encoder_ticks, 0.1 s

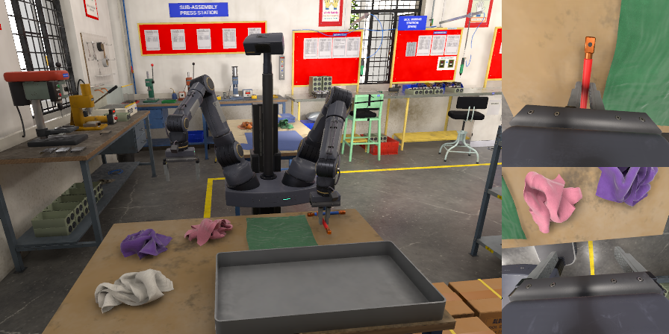R joints 21 -3 -2 107 -20 69 -17, 324 -398 214, 0 0 -100, 0 -100 0, 110. L joints -11 38 -5 105 -25 43 25, 451 157 44, 0 0 -100, -3 -100 0, 14. Torso joints 479. Base. Camera 1583 -213 665, -95 7 -32, 8 100 -3
2288,2016,2024,3262,1822,2834,1852,110,1919,2475,1996,3247,1759,2537,2338,14,479,0,0,2048

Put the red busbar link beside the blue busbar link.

2288,2017,2024,3262,1822,2834,1852,110,1924,2467,2001,3256,1753,2538,2317,0,479,0,0,2048
